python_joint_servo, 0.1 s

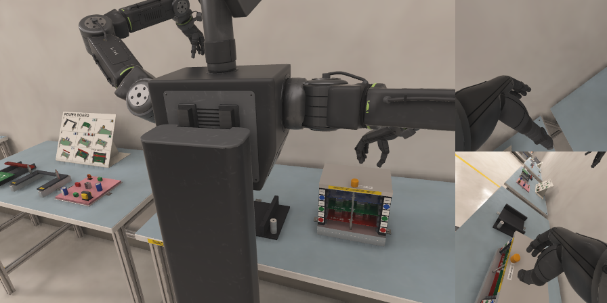R joints 80 106 -95 129 -63 53 118, 310 -325 1146, 2 3 -100, 34 94 4, 34, tips 13 16 104, 18 62 106, 3 63 106, -11 63 102, -23 64 92. L joints -33 127 54 93 102 -70 34, 544 299 1438, 0 0 -100, -100 0 0, 81, tips 13 10 103, 18 -89 104, 3 -89 105, -11 -90 102, -24 -88 86. Torso joints 921. Base. Camera -557 -259 1559, 84 36 -40, 36 -93 -9
right.servo_j([1.398, 1.858, -1.658, 2.258, -1.091, 0.920, 2.062])
right.gripper.move(0.034)
right.move_thumb(0.013, 0.016, 0.104)
right.move_index(0.018, 0.062, 0.106)
right.move_middle(0.003, 0.063, 0.106)
right.move_ring(-0.011, 0.063, 0.102)
right.move_little(-0.023, 0.064, 0.092)
left.servo_j([-0.572, 2.210, 0.946, 1.624, 1.772, -1.230, 0.592])
left.gripper.move(0.081)
left.move_thumb(0.013, 0.010, 0.103)
left.move_index(0.018, -0.089, 0.104)
left.move_middle(0.003, -0.089, 0.105)
left.move_ring(-0.011, -0.090, 0.102)
left.move_little(-0.024, -0.088, 0.086)
torso.move(0.921)
base.move(0.000, 0.000, 0.000)

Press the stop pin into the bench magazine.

right.servo_j([1.432, 1.919, -1.597, 2.227, -1.014, 1.042, 2.016])
right.move_index(0.018, 0.063, 0.106)
right.move_middle(0.004, 0.063, 0.106)
left.servo_j([-0.575, 2.212, 0.946, 1.621, 1.772, -1.228, 0.591])
